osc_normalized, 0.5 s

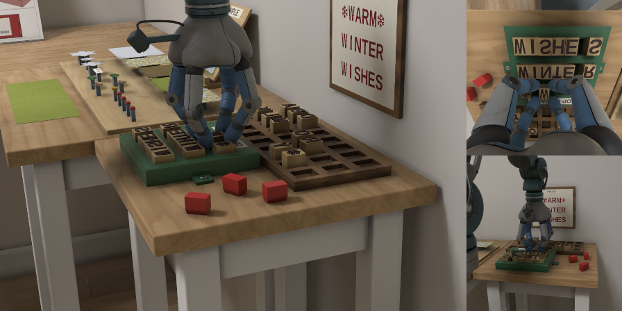R 519 -222 43, 0 0 -100, 76 65 1, 30, tips 0 -25 157, 24 0 157, 0 24 157, -24 0 158. Base. Camera 155 -1108 337, 38 86 -33, 91 -41 -4

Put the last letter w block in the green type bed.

[0.000, 0.000, 0.000, 0.000, 0.000, 0.000, 0.55, 0.000, -0.019, 0.003, 0.024, 0.000, 0.002, 0.000, 0.024, 0.001, -0.028, 0.000, 0.000, 0.000, 0.000, 0.000]
